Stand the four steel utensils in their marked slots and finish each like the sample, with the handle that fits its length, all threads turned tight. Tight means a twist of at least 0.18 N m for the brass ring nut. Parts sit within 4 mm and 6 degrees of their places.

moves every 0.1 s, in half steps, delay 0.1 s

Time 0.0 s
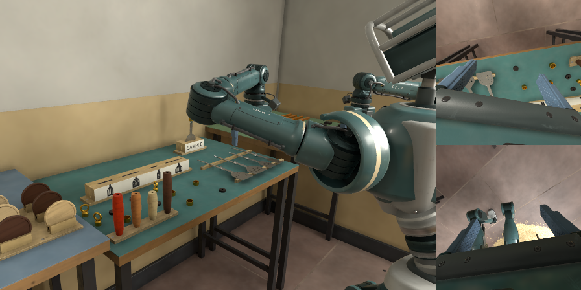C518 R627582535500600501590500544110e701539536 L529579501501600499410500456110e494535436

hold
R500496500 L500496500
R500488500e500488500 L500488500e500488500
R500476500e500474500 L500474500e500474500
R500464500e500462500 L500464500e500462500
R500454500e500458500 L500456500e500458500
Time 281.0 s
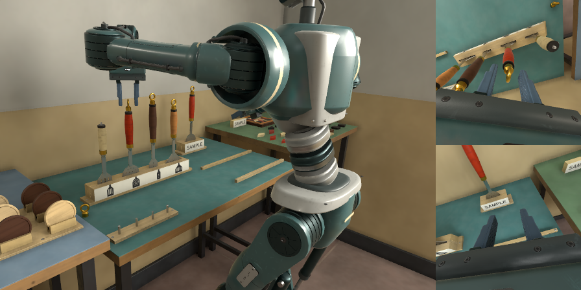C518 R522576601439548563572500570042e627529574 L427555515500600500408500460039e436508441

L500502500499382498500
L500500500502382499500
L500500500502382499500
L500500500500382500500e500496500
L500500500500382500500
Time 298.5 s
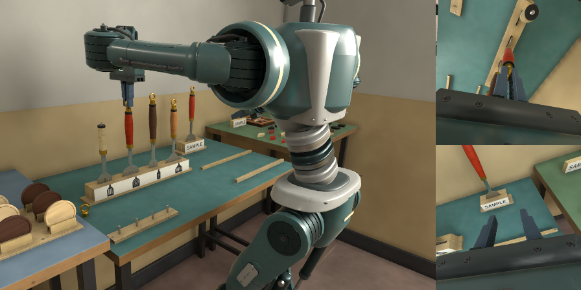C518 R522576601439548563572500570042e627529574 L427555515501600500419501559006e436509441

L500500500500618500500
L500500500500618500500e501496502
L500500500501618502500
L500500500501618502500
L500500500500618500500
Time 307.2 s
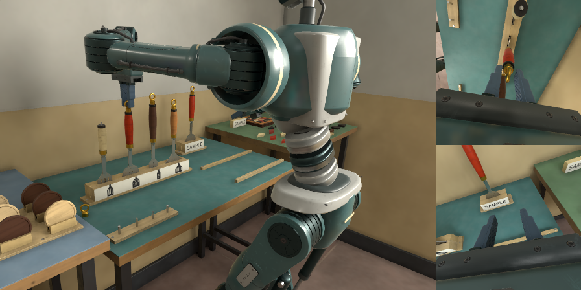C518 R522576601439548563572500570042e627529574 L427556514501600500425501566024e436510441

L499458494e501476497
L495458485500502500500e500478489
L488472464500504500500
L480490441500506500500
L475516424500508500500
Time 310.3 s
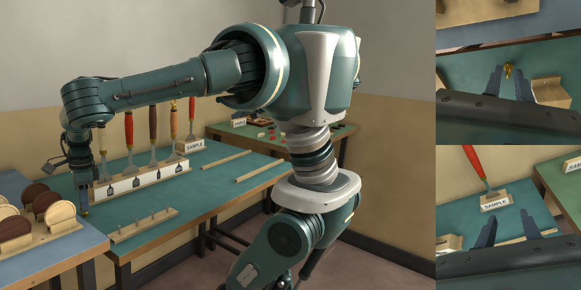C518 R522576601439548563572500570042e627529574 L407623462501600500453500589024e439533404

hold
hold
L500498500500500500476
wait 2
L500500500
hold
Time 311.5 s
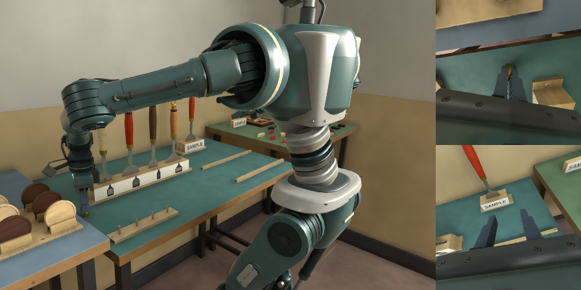C518 R522576601439548563572500570042e627529574 L407624462500600500454500589006e439533405

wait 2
L501474502500498500500
L502446504500494500500
L508418512500488500500
L514404522499482498500
L517398529499480498500
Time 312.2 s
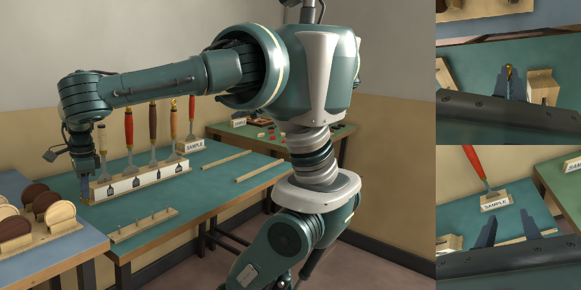C518 R522576601439548563572500570042e627529574 L408611464500600500448500585006e439529402

L519398533500480500500e494462501
L523398536500480500500
L523400538499478498500
L522402540499478498500
L521404543500478500500
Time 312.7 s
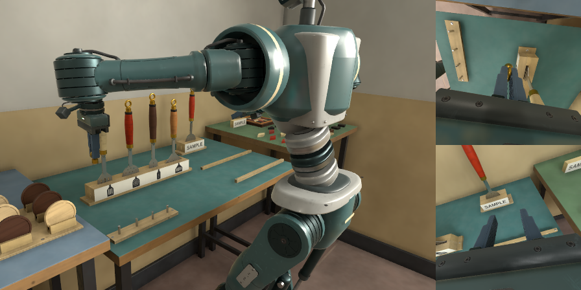C518 R522576601439548563572500570042e627530574 L414583474501600500432500573006e437520402

L518406551500480500500
Re502500499 L512410556499480498500e490466552
L502424569499478498500e492466565
L490444577500480500500
L483472569500484500500
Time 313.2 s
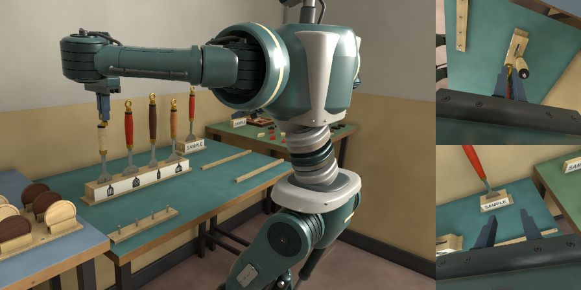C518 R522576601439548563572500570042e627529574 L416560490501600500419501558006e434512415

L482494552501488502500
L486502528
hold
L500500500
hold
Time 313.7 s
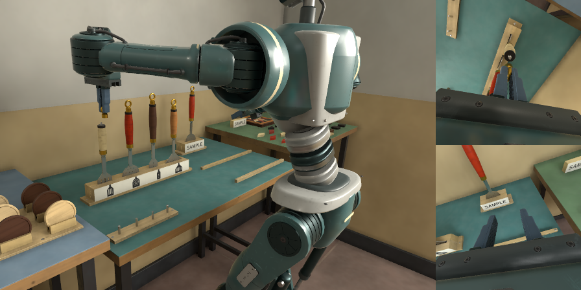C518 R522576601439548563572500570042e627529574 L413558499500600500415500552006e434511428

hold
L498502496
L494504492
L494504492
L494504492
L494506492
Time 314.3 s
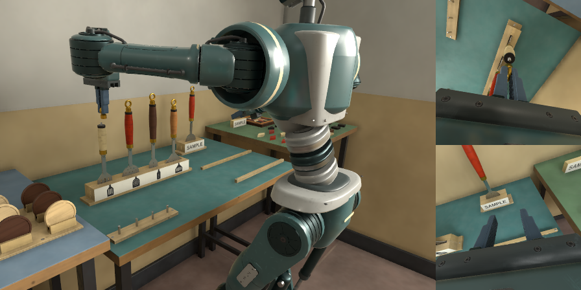C518 R522576601439548563572500570042e627529574 L412558498500600500415500552006e434511427

L495506494
L498506495
L498508495
L498510496
L497510499
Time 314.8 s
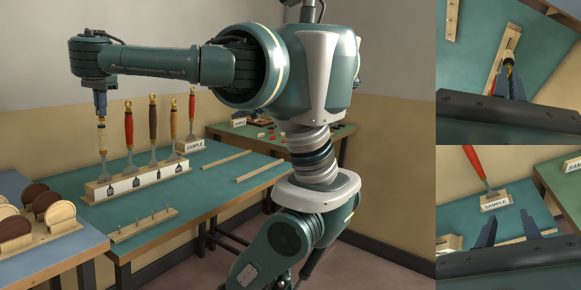C518 R522576601439548563572500570042e627529574 L411560496500600500415500552006e434512425

L498510501
L500510500
hold
L500500500
hold
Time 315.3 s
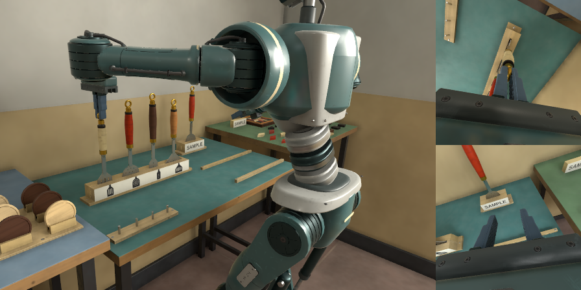C518 R522576601439548563572500570042e627529574 L411562496500600500415500552006e434513425

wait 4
L500500500500528500500
L500500500500558500500
L500500500500578500500
L500500500500590500500
L500500500500598500500
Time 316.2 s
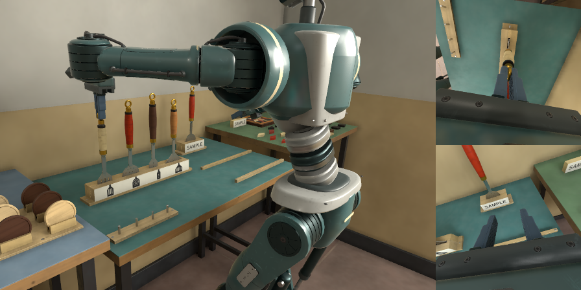C518 R522576601439548563572500570042e627529574 L411562496501600500439500580006e434513425

L500500500500598500500e500496500
L500500500500598500500
L500500500500598500500
L502500499500598500500
Re501500502 L500500500500598500500e500496500
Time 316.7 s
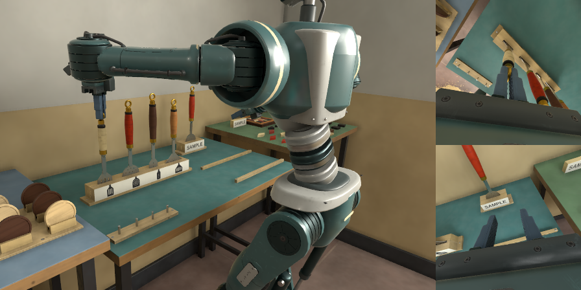C518 R522576601439548563572500570042e627529574 L411562496501600500526500597006e434513425

L500500500500600500500
L500500500500592500500
L500500500500558500500
hold
hold
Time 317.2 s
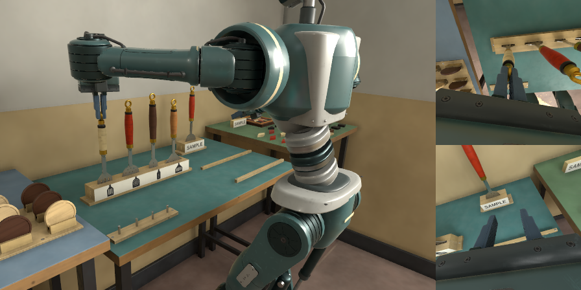C518 R522576601439548563572500570042e627529575 L411562496501600500588499548006e434513425

hold
L500500500500498500533
L500500500500486500500
L500500500500446500500
L500500500500406500500e500496500
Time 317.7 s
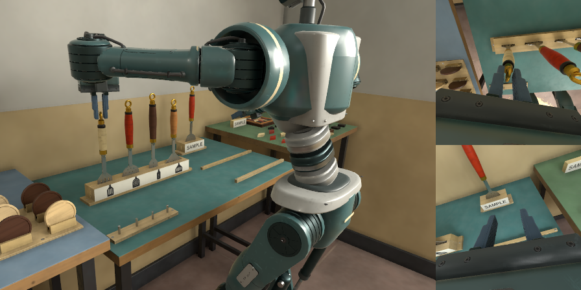C518 R522576601439548563572500570042e627529575 L411562496501600500583499556020e434513425

L500500500500386500500
L500500500500382500500
L499502498500382500500e499500498
L500500500500382500500
L500498500500382500500
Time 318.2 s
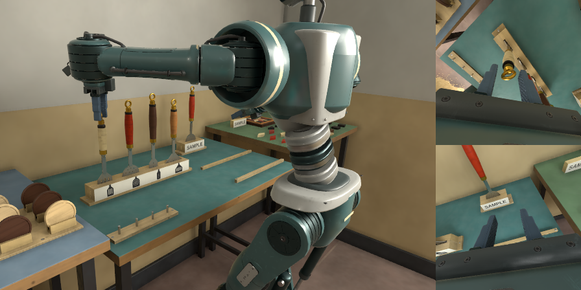C518 R522576601439548563572500570042e627529575 L411562496500600500492500600039e434513425

L500500500500382500500e498498501
L500500500500382500500
L500500500502382499500
Re501500502 L500500500502382499500e499498498
L500500500499382498500
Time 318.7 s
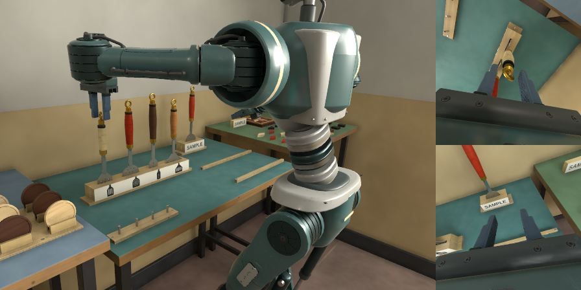C518 R522576601439548563572500570042e627528575 L411562496501600500407500537039e434514425

L500498500499382498500
L500500500500382500500
L500502500500382500500e502496499
Re503506497 L500500500500384500500
L500498500500384500500
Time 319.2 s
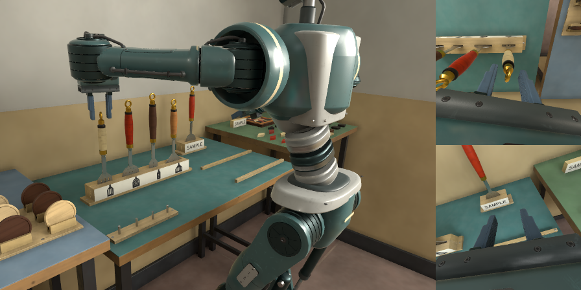C518 R522576601439548563572500570042e627528575 L411562496501600500425501434039e434513425

L500500500500382500500
L500502500500382500500
L500500500502382499500e497500499
L500500500502382499500
L500500500500382500500
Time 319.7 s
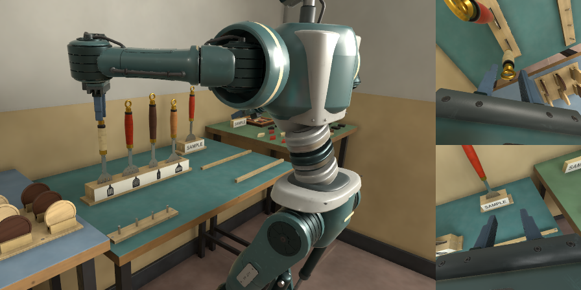C518 R522576601439548563572500570042e627529574 L411562496500600500526500403039e434514425

L500500500500382500500e498498501
L500500500500382500500
L500500500500382500500
L500500500500390500500e498498501
L500500500500432500500
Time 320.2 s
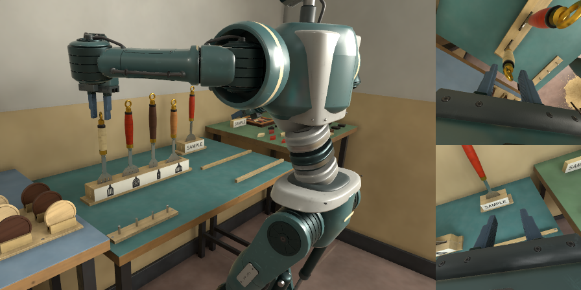C518 R522576601439548563572500570042e627529574 L411562496500600500598500479039e434514425

L500500500500476500500
hold
hold
L500500500500504500461
L500500500500514500500
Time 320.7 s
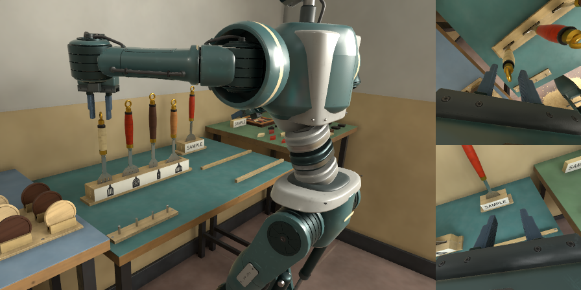C518 R522576601439548563572500570042e627529574 L411562496500600499600500499039e434513425

L500500500500554500500
L500500500502594499500
L500500500502612499500e498498496
L500500500500612500500
L500500500500586500500
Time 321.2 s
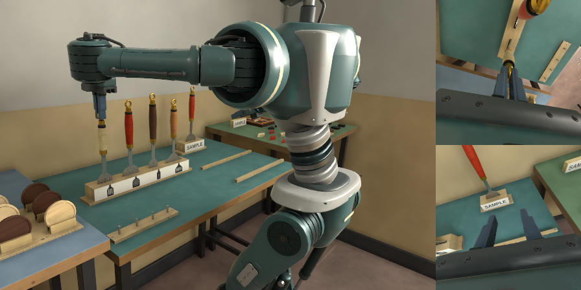C518 R522576601439548563572500570042e627529574 L411562496501600500575500434006e434514425

L500500500500556500500
L500500500500542500500
L500500500500538500500
L500500500500538500500
L502500499500544500500e499494498
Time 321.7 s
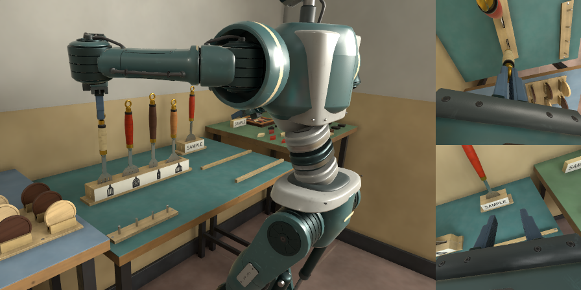C518 R522576601439548563572500570042e627529574 L411562496501600500534500406006e434514425

L502500499500570500500
L500500500500600500500
L500500500500614500500
L500500500500616500500e498498501
L500500500500618500500
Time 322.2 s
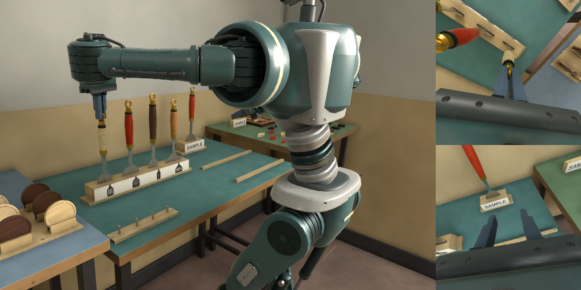C518 R522576601439548563572500570042e627529574 L411562496501600500455501411006e434514425

L500500500500612500500
L500500500500584500500
L500500500500556500500e499496498
L500500500500542500500
L500500500500540500500
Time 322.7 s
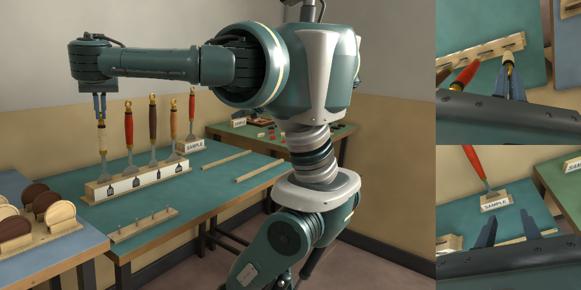C518 R522576601439548563572500570042e627529574 L411562496501600500405501470006e434514425

L500500500500538500500
L500500500500544500500
L500500500500572500500
L500500500500600500500e499496498
L500500500500614500500
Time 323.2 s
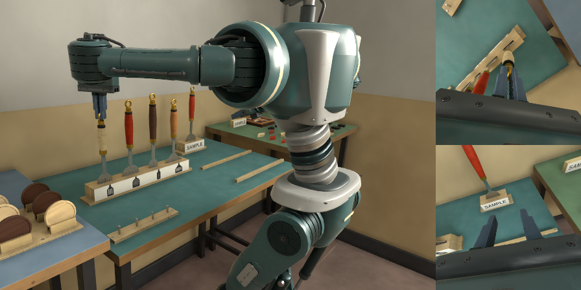C518 R522576601439548563572500570042e627529574 L411562496501600500403501523006e434514425

L500500500500616500500
L500500500500616500500
L500500500500618500500e499496498
L500500500500618500500
L500500500500618500500
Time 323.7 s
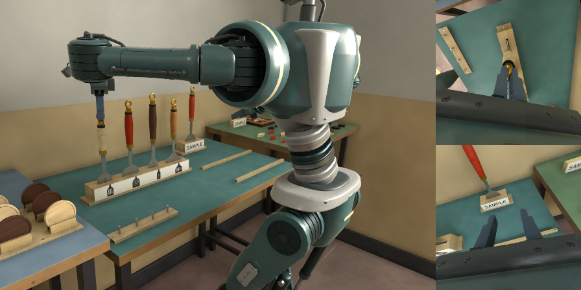C518 R522576601439548563572500570042e627529574 L411562496500600500476500597006e434513425

L500500500500618500500
L500500500500612500500e499498498
L500500500500584500500
L500500500500554500500
L500500500500542500500
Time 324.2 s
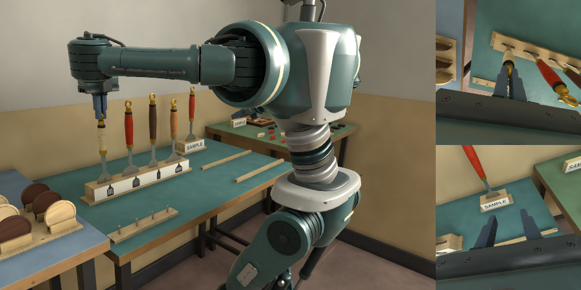C518 R522576601439548563572500570042e627529574 L411562496500600500563500577006e434513425

L500500500500540500500
L500500500500538500500
L500500500500536500500
L500500500500522500500
hold
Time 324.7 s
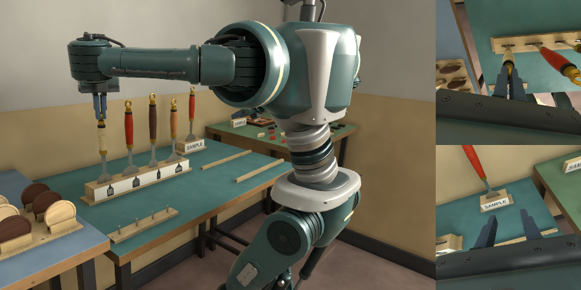C518 R522576601439548563572500570042e627529574 L411562496500600500586500551006e434514425

hold
L500500500500496500533
L500500500500486500500
L500500500500446500500e499494498
L500500500500406500500
